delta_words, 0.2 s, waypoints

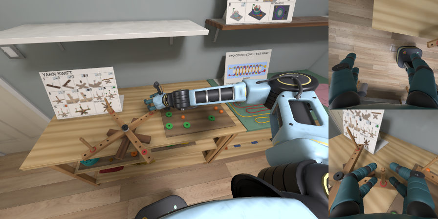R -74 404 442, -64 55 53, 64 0 77, 26, tips 19 -21 131, 19 21 131, -19 21 131, -19 -21 131. L -611 309 104, 0 100 0, 94 0 33, 112, tips 19 66 131, 19 -66 131, -19 -66 131, -19 66 131. Base. Head -19 46. Camera 590, 0 73 69, 100 0 0

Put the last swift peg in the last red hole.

R right 25 up 10 near 17 tipaway 0 close 1t500500500i500500500m500500500r500499500 L right 0 tipaway 0 B500500500 E500500
